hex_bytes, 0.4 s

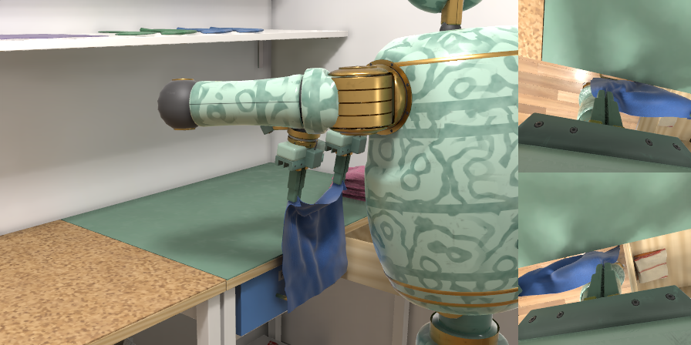R 191 372 1434, -12 99 11, 65 0 76, 2. L 76 373 1294, -12 99 10, 65 0 76, 2. Base. Camera 1312, 0 24 97, 100 0 0

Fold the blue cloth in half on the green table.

97180197480082F805FA99778059737FB81D7FFF67800800800
